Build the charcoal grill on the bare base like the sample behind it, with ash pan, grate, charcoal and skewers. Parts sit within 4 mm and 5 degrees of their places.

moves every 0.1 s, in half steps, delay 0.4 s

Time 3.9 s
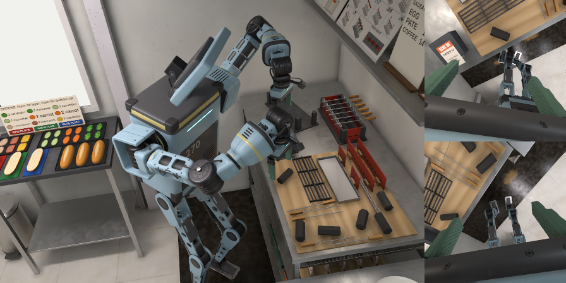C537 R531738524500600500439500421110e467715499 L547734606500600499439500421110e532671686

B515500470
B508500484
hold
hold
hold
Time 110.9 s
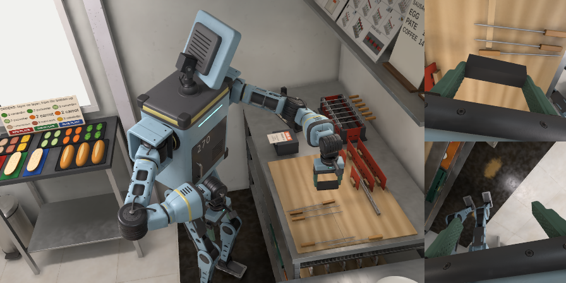C537 R471796512500600500443500418110e404733475 L583792558500600500400500504085e562745632

L502500627501526503500
L501502629502526501500
L499504632502528501500
L501504633499528502500e482480631
L501504633499528502500
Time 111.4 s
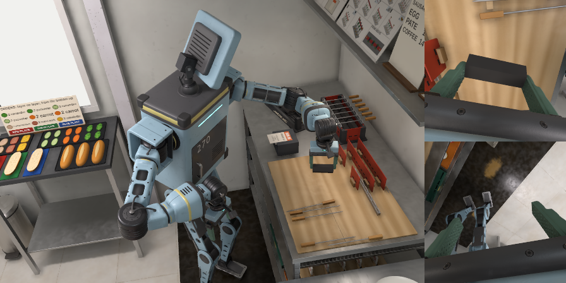C537 R471796512500600500443500418110e404733475 L584789582500600500402500521085e566746653

L501502633500528500500
L502502631500528500500
L502502631502528501500
L502502631502528501500
L502502631500528500500
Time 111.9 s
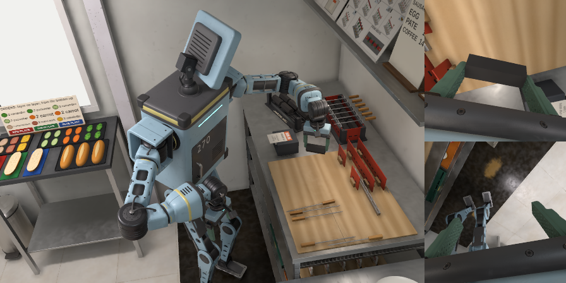C537 R471796512500600500443500418110e404733475 L584790621501600500412501547085e560742695

L502504631500526500500
L501502633500526500500
L501502633500528500500
L502502631500528500500
L502504631500528500500e433450539
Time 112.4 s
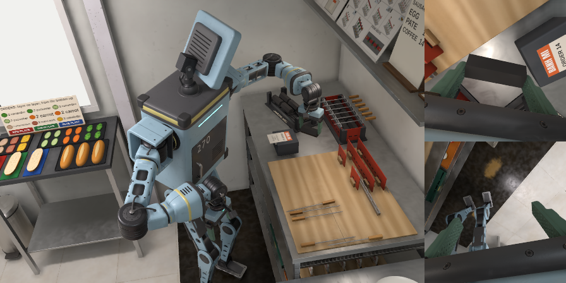C537 R471796512500600500443500418110e404733475 L585791656501600500427501568085e543729721

L502506631500528500500
L500510631500528500500
L499522623502526501500
L500530611502524501500
L502540576500516500500
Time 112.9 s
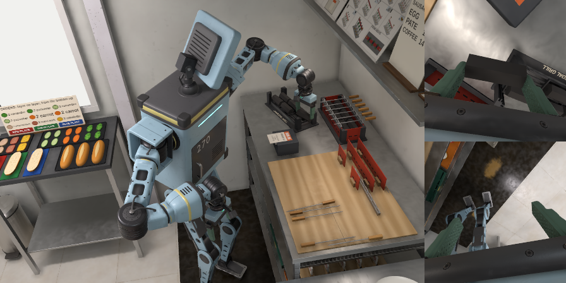C537 R471796512500600500443500418110e404733475 L585792691501600499447502585085e524713734

L501540540501508498500
L501526512
L499508502
L498500499500502500500
hold
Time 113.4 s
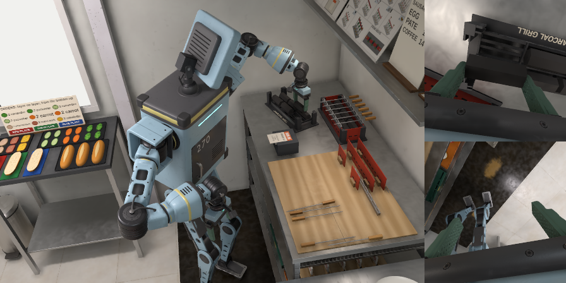C537 R471796512500600500443500418110e404733475 L586801715501600499462502592085e519710736

hold
hold
hold
L501498498
L502498496
hold
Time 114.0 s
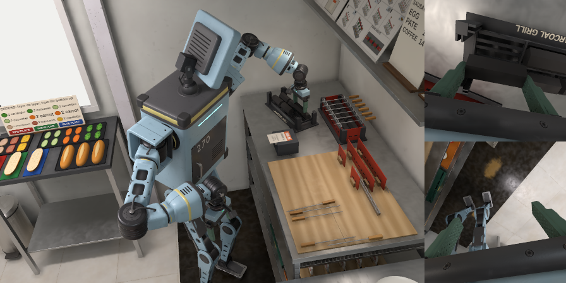C537 R471796512500600500443500418110e404733475 L585803716501600499463501593085e520710736

hold
hold
L496476500
L488458497
L478476494
L473512492
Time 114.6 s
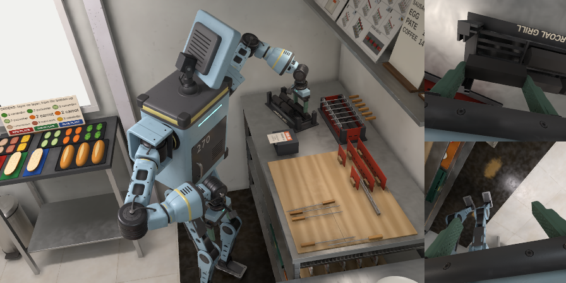C537 R471796512500600500443500418110e404733475 L586802715501600499463501593085e520710736

L481540493501500503500
L492554498
L498560499
L500552500
L500540500
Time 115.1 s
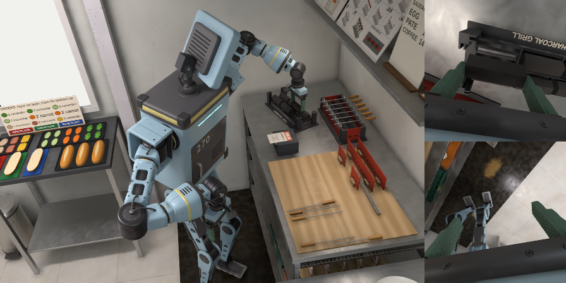C537 R471796512500600500443500418110e404733475 L581800714501600499463501593085e516707737

L499526502
L500512500
hold
hold
L500502500500500500510
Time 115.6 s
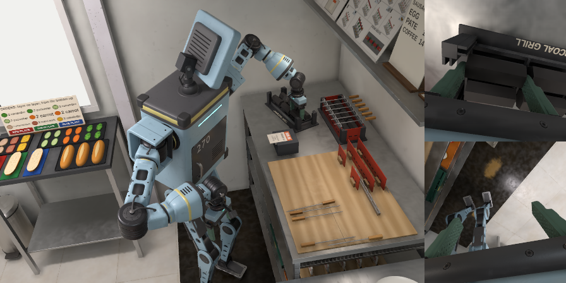C537 R471796512500600500443500418110e404733475 L581813714500600499463501593085e522712735

L500502500500500500503
hold
hold
hold
hold
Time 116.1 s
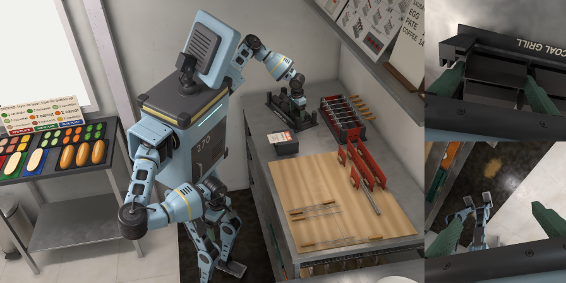C537 R471796512500600500443500418110e404733475 L581814714501600499463501593089e522712735

L500472500e483498508
L500444500e473486509
L501424498e469476510
L502418490500496500494
L515424463500484500500
L528444431500472500487
L542474403500464500500
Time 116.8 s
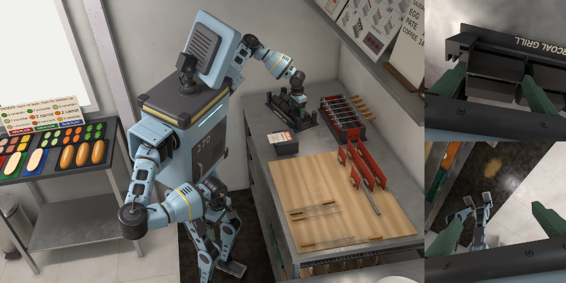C537 R471796512500600500443500418110e404733475 L581806714501600500463501593088e518709737

L547498387500456500492
L550510380500452500500
L551510378500450500492
L549510379500452500500
L549510379500452500492
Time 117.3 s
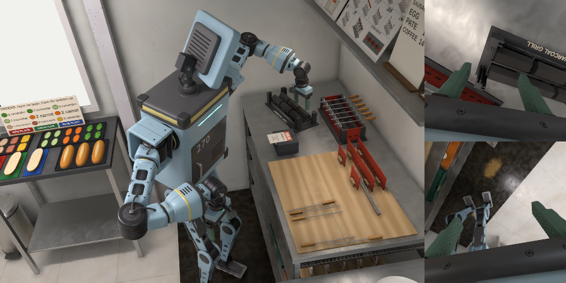C537 R471796512500600500443500418110e404733475 L586792701501600500447501584074e521710735

L549508379500450500500
L549510379500450500492e571558412
L549510379501452498500e567546401
L549508379501452498492
L547508383501454498500
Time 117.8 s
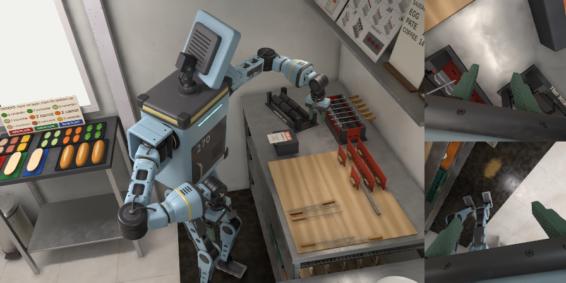C537 R471796512500600500443500418110e404733475 L599794669500600500415500553049e543729721

L543510390500456500497
L534506414498466499500
L523504442499478497500
L511502472499488497500
hold
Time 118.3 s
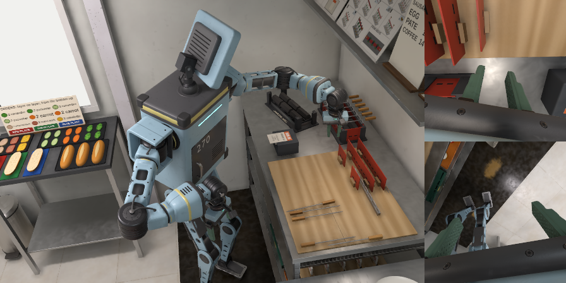C537 R471796512500600500443500418110e404733475 L612796636500600501401500511033e560742694

hold
hold
hold
hold
L504526500
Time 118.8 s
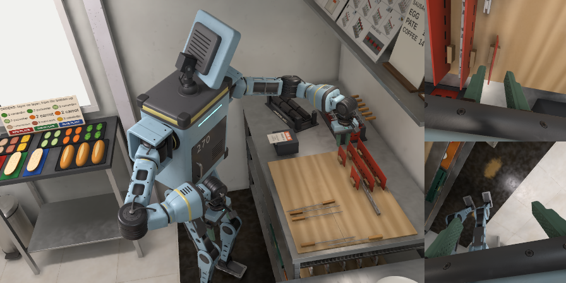C537 R471796512500600500443500418110e404733475 L617797623500600500400500492030e565745680

L506552501500498500500
L504562502
L504552502
L502530501
L500510500
hold
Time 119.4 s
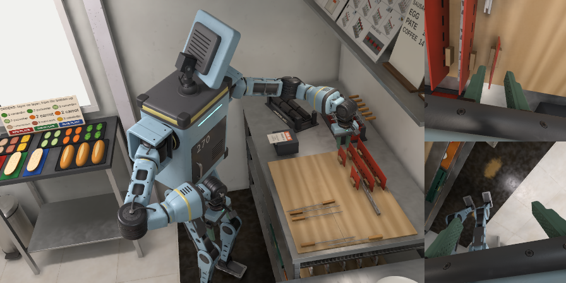C537 R471796512500600500443500418110e404733475 L618804623500600500400500491030e564748678

L500500500502500501470
L500500500
L500500500500500500500
hold
hold
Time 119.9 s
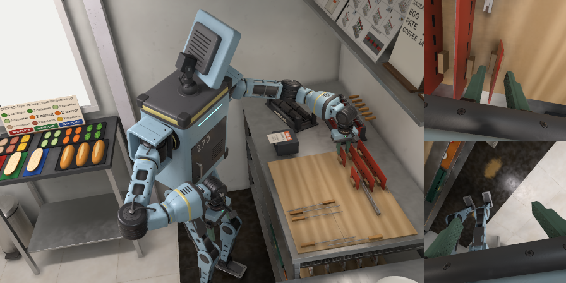C537 R471796512500600500443500418110e404733475 L618809623500600500400500491030e564749678

hold
L500472500
L501442503500498500500
L498416510500494500500e507462523
L492408523500490500500e504458533
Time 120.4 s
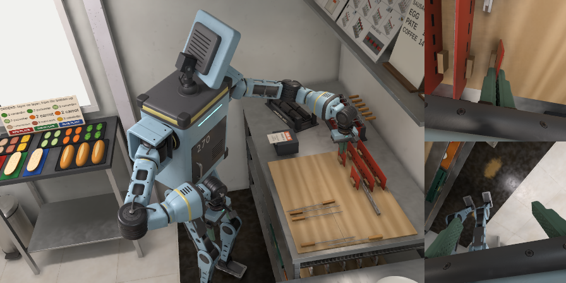C537 R471796512500600500443500418110e404733475 L618809623500600500400500491002e564749678

L483408545500484500500
L475416566500474500500
L466444590500464500500
L460466607499458502500
L457486619499454502500
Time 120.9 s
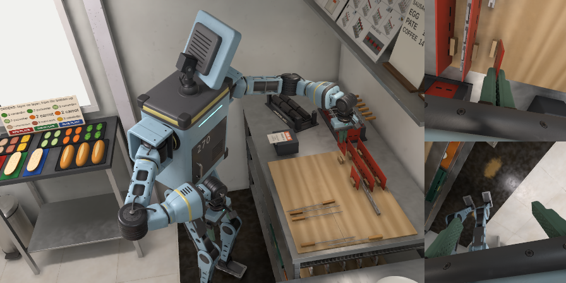C537 R471796512500600500443500418110e404733475 L616789628500600500401500484002e564741685

L453500626502452501500
L451508627502450501500
L451508627499450502500
L452508628499450502500
L452508628500452500500
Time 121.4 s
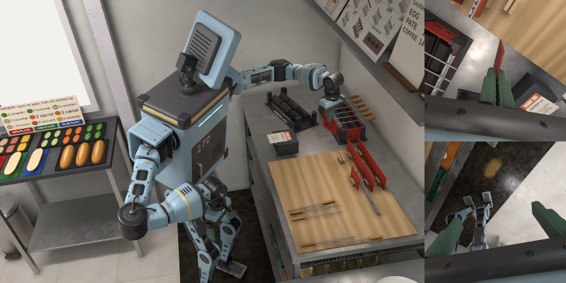C537 R471796512500600500443500418110e404733475 L606781657500600500415500447002e552733712

L452508628500450500500e412434555
L453508628500450500500
L453508628500450500500
L453508628502452501500
L453508628502452501500
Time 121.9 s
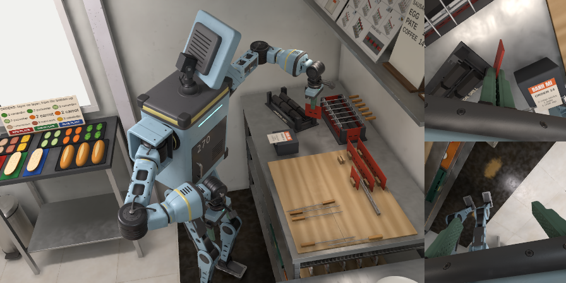C537 R471796512500600500443500418110e404733475 L593783691499600500447500415002e529716732

L453508628500450500500
L453508628500450500500e446482512
L452508625500452500500e453492511
L452508624502452501500
L456506616502454501500
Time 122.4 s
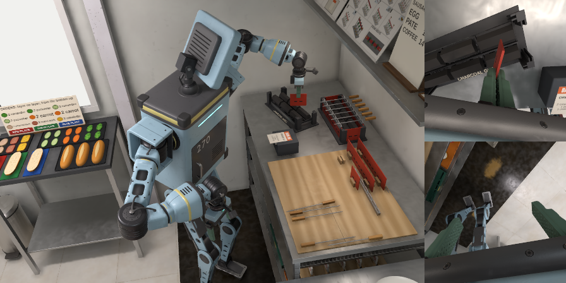C537 R471796512500600500443500418110e404733475 L582786722499600499486499401002e513705737

L465506592502464501500
L477504562500476500500
L488502530500488500500
L496500509
hold
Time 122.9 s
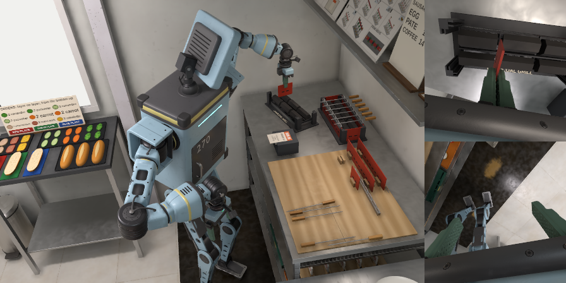C537 R471796512500600500443500418110e404733475 L569788756499600499533499405002e501702740

hold
L492500523
L482502547
L473504567
L469506570
L477508553502498501500
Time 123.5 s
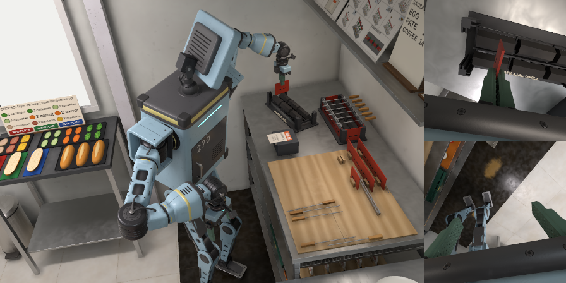C537 R471796512500600500443500418110e404733475 L568789760499600498538499407002e500703740

L488512530
L497516512
L499518502
hold
hold
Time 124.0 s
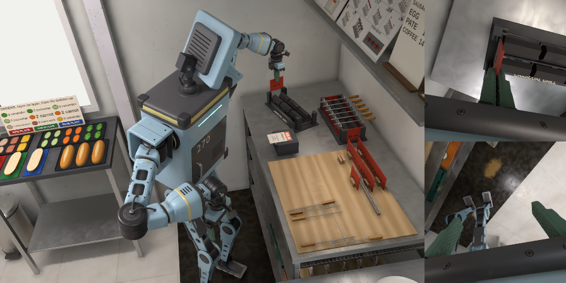C537 R471796512500600500443500418110e404733475 L562790775499600498538499408002e499706741

L500500500
hold
L500500500
hold
hold
L499500502
